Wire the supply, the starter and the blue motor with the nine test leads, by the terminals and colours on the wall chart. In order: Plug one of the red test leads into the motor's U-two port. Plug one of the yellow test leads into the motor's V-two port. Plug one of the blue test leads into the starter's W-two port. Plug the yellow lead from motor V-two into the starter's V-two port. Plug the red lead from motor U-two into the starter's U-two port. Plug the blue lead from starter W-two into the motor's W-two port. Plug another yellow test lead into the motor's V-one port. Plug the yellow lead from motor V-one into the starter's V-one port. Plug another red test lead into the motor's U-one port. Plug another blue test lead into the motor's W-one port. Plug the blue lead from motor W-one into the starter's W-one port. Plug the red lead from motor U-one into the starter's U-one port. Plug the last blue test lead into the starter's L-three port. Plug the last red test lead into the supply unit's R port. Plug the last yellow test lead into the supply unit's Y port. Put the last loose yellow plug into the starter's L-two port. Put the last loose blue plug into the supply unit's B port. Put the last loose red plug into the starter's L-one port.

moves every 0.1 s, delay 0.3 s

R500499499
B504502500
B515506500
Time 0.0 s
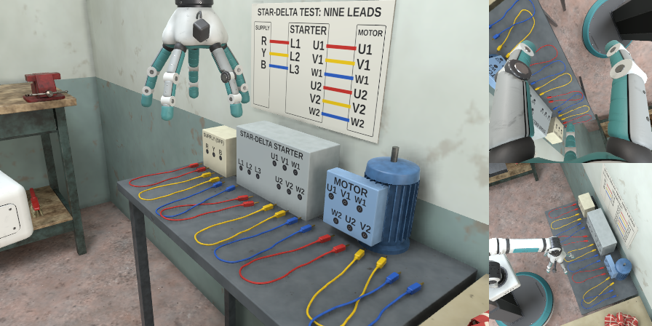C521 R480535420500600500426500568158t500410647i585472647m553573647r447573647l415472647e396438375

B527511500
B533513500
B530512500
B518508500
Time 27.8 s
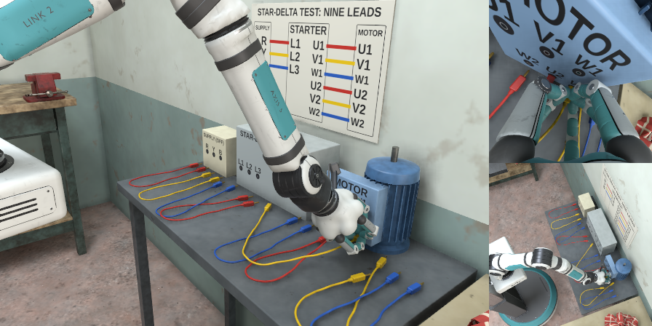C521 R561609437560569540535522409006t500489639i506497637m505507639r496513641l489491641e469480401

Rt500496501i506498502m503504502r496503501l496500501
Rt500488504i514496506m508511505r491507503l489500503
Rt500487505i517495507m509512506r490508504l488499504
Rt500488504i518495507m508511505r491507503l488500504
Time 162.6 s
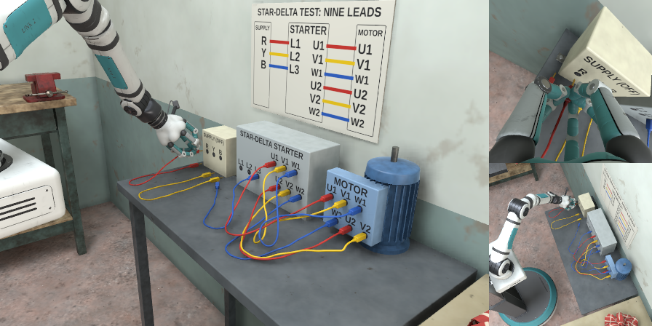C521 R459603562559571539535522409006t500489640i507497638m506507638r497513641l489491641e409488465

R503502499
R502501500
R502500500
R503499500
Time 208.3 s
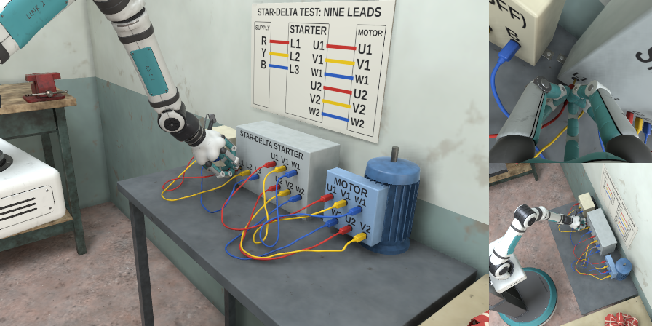C521 R490605525558572539535521409008t500488640i503498636m506508639r496513641l489491641e428475451

Rt500512491i487505489m488484484r510478482l522513481
R502499500
R498499497t500512492i488505490m488484485
R497499496
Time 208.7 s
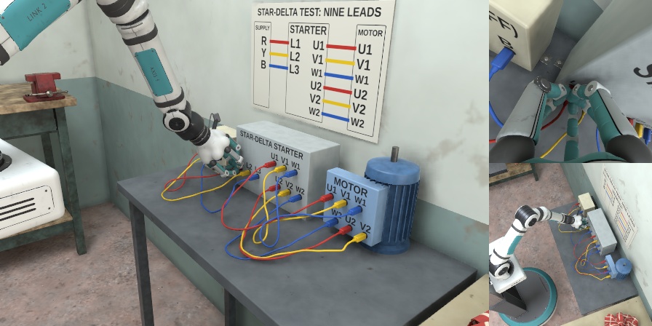C521 R493605528558572539535522409008t500488640i503498636m506508639r496514641l489492641e430477451

R497499496t500511492r509479483l521513482
Rt500510493i490504492m489486487r509480485l519513484
Rt500512492i488505490m488484485r510478483l521514482
Rr511479483l521512482
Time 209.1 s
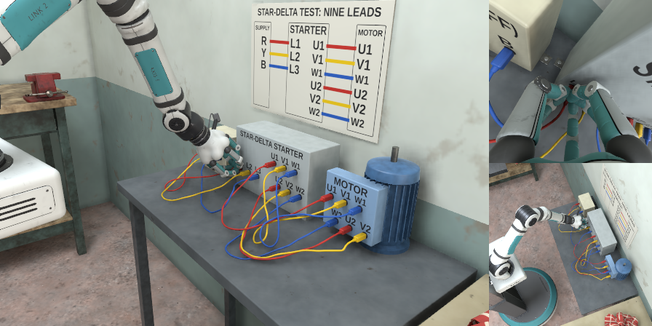C521 R493605527558571540535522409008t500488640i503498636m506508639r496513641l489491641e429477451

Rt500508495i493503494m491488489r508483487l517510486
Rt500497501i507499504m499500499r499495497l503505497
Rt500486506i521494510m508512506r490508504l488499504
Rt500484506i524493510m510515507r488512505l484498505
Ri521494509r487512506l482498506
Ri514496505m505508503r491507504l488500503
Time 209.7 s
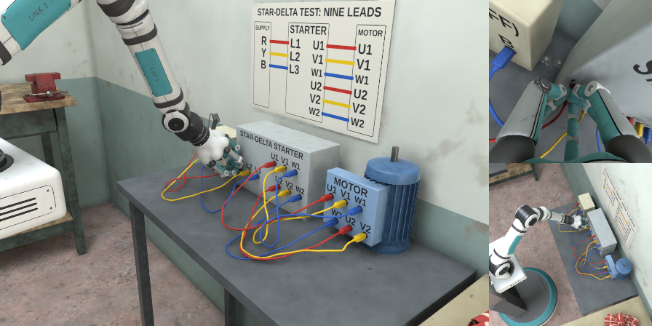C521 R492605527558571540535522409009t500487640i503498636m507508639r497513641l489491641e429476451

Ri513496504r496501501l496501501
Ri514496505
R502498500i515495504
R501498499i516495505
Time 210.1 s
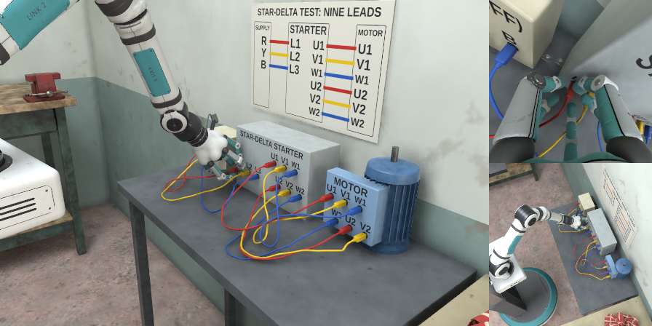C521 R491606526558571540535522409041t500472646i519494644m516522646r484525647l472490647e429476451

R501496498i517494505
R501494498i517494504m501502501
R500492498i516494504
R500490499i515495503m501501500
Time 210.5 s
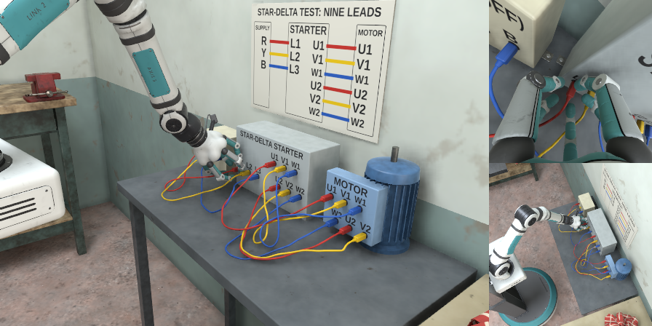C521 R491606526558571540535522409041t500471646i523493645m517523646r483524646l472491647e429476451

R500486499
R500484499m500499500
R498482497
R496480496i507497501l501501500
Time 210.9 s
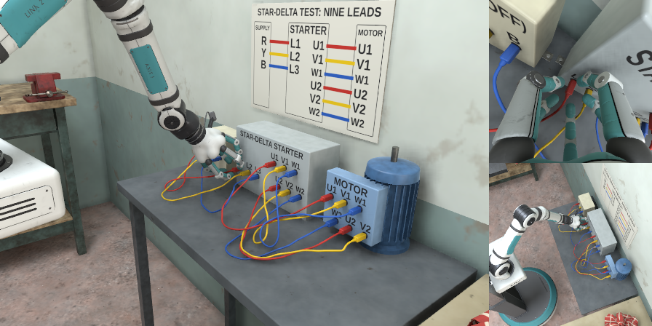C521 R490603525558571540535522409043t500471646i529491647m517524647r483524646l472491647e428474450

R493481493t500502500i494502499m498498500r502498500l502501500
R489483490t500504499i489503497m496495498r503495498l506502498
R486478488500499500500t500511495i478507491m490487492r509487493l515505492
R486471488t500516492i475508487m486481488r513481488l522507488
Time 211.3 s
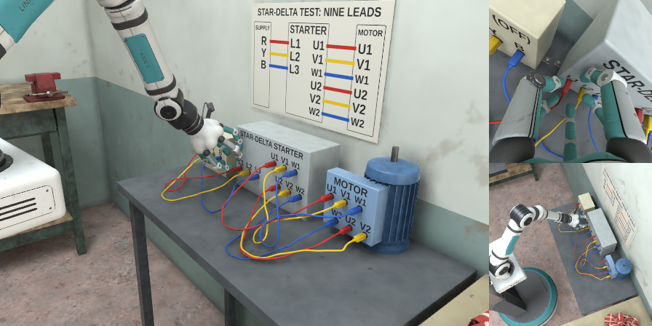C521 R489596524558571540535522409042t500471646i537488649m517523647r483524646l472491647e426469447

R485464486500499500500t500508496i485505492m492489493r508489493l513504493
R482459485499499500500t500489502i509497502m506509503r494509503l490497503
R480457484499499501500t500473506i529491508m519527508r482526508l469491508
R479458483500498501500t500471506i531490508m520528508r480528508l467490508
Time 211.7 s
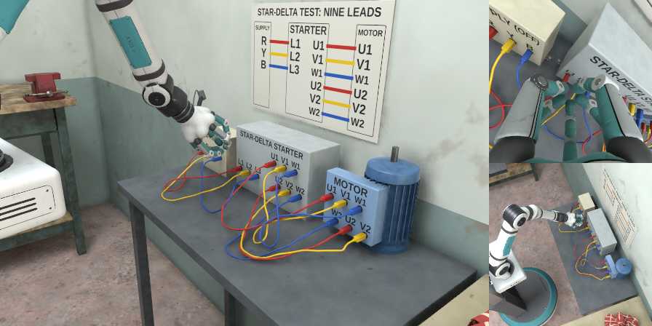C521 R483586520558571540536522409011t500484641i514495639m507509639r492510639l488496639e421461440

R479460483t500480503r486520504
R480462483499499500500
R483469486m503504500
R488477490
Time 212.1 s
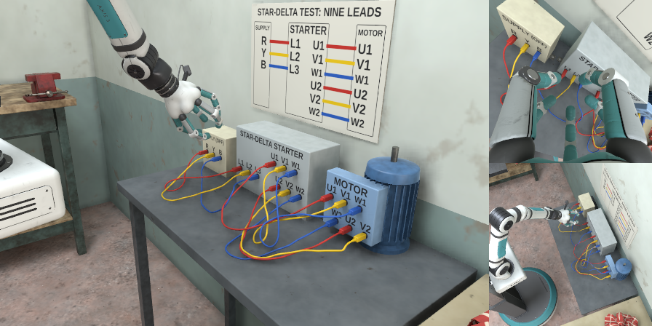C521 R474568513556571542539522410064t500459647i538488646m523532646r477532646l463488646e413449426

R494487494500499501500i501500500
hold
R500499498500500500500
hold
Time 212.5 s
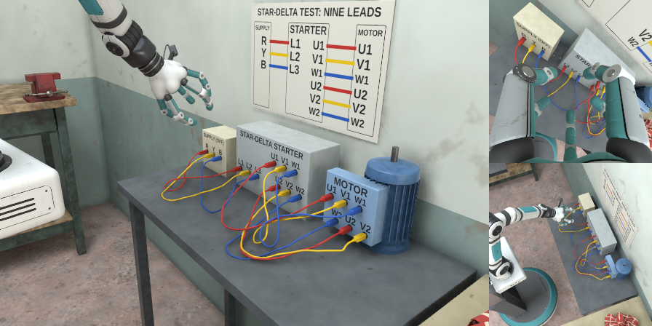C521 R467556509556572542539521411078t500453647i544485647m527538647r473538647l456486647e406443413

hold
hold
hold
hold
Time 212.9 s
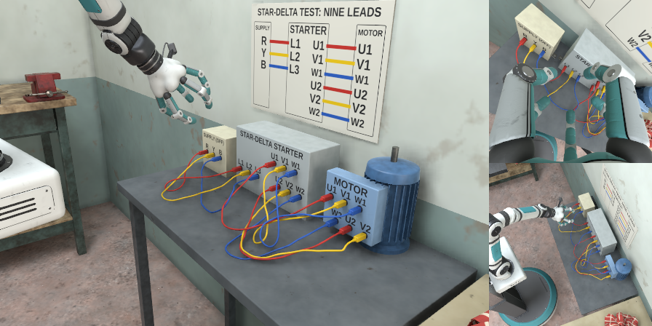C521 R467556508556572542540521411078t500453647i544485647m527538647r473538647l456486647e405442411

hold
hold
hold
hold
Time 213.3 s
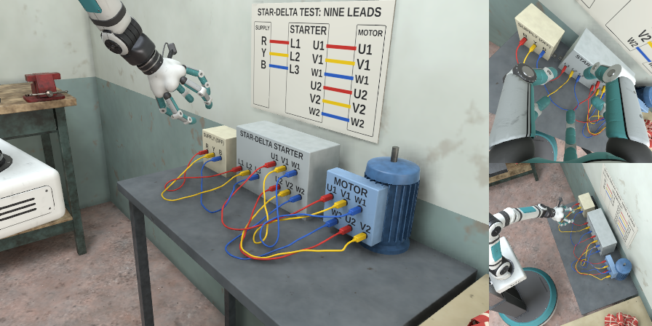C521 R467556508556572542540521411078t500453647i544485647m527538647r473538647l456486647e405442411

hold
hold
hold
hold
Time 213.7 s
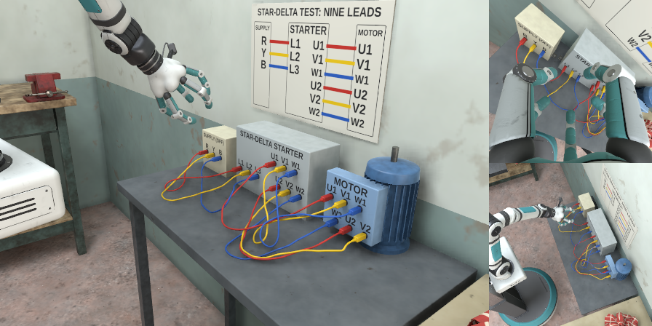C521 R467556508556572542540521411078t500453647i544485647m527538647r473538647l456486647e405442412

done
